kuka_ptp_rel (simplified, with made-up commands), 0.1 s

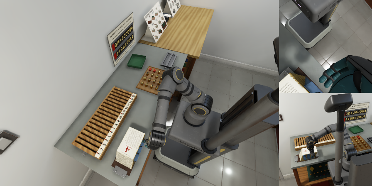R joints 3 48 87 111 121 -75 104, 280 315 112, 71 0 -70, -70 0 -71, 20, tips 13 23 104, 18 55 105, 4 56 105. Torso joints 573. Base. Camera 196 510 887, 28 -52 -81, -90 -43 -4

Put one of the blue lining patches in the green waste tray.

PTP_REL {A1 -0.31, A2 0.26, A3 -0.61, A4 -0.30, A5 -0.32, A6 0.24, A7 -0.18}
GRIP(17.6)
SET_thumb({thumb_x -0.1, thumb_y 2.5, thumb_z 0.0})
SET_index({index_x 0.0, index_y -2.1, index_z 0.0})
SET_middle({middle_x 0.0, middle_y -2.1, middle_z -0.1})
